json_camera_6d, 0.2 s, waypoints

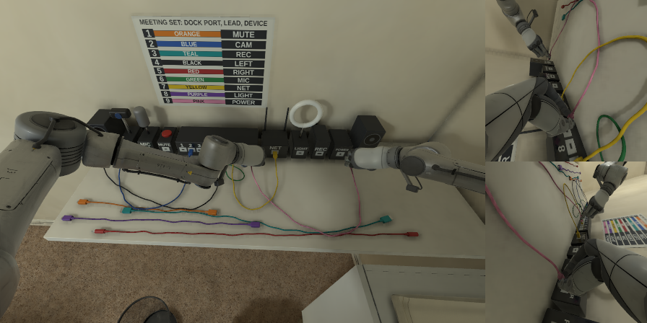R 389 7 773, 7 5 100, -99 -8 8, 0, tips 17 39 135, 17 62 136, 7 48 68, -11 46 61. L 32 -2 785, -1 5 100, -100 1 -1, 0, tips 17 -38 134, 17 -61 136, 7 -49 68, -11 -47 60. Base. Head 0 47. Camera 632, 0 -68 -73
{"right": {"position": [0.389, 0.007, 0.773], "rotation": [-0.079, 0.996, -0.041, -0.994, -0.076, 0.076], "gripper": 0.000, "thumb": [0.017, 0.039, 0.135], "index": [0.017, 0.062, 0.136], "middle": [0.007, 0.048, 0.068], "ring": [-0.011, 0.046, 0.061]}, "left": {"position": [0.032, -0.002, 0.785], "rotation": [0.009, 0.999, -0.048, -1.000, 0.008, -0.014], "gripper": 0.000, "thumb": [0.017, -0.038, 0.134], "index": [0.017, -0.061, 0.136], "middle": [0.007, -0.049, 0.068], "ring": [-0.011, -0.047, 0.060]}, "base": [0.000, 0.000, 0.000], "head": [-0.001, 0.819]}

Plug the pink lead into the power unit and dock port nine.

{"right": {"position": [0.379, -0.003, 0.802], "rotation": [-0.033, 0.998, -0.050, -0.999, -0.031, 0.025], "gripper": 0.000, "thumb": [0.018, 0.050, 0.132], "index": [0.019, 0.050, 0.132], "middle": [0.007, 0.048, 0.069], "ring": [-0.011, 0.046, 0.061]}, "left": {"position": [0.034, -0.014, 0.812], "rotation": [-0.034, 0.998, -0.051, -0.999, -0.033, 0.030], "gripper": 0.000, "thumb": [0.018, -0.052, 0.130], "index": [0.019, -0.047, 0.131], "middle": [0.007, -0.048, 0.068], "ring": [-0.011, -0.047, 0.060]}, "base": [0.000, 0.000, 0.000], "head": [-0.002, 0.819]}
